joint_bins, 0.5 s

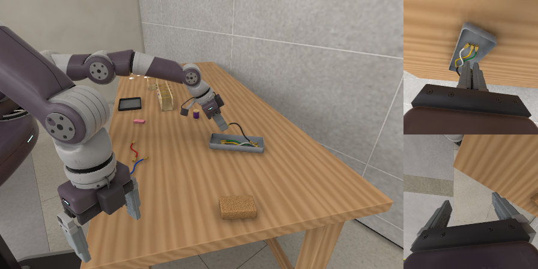R joints 18 13 34 86 0 47 28, 441 -310 128, 0 0 -100, 71 70 0, 94. L joints -4 77 2 26 0 45 0, 762 136 79, 51 -3 -86, 8 100 1, 8. Torso joints 628. Camera 555 -620 480, 14 86 -49, 99 -17 -1

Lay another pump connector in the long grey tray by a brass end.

128 128 128 128 128 128 128 255 129 140 132 129 129 123 123 13 128
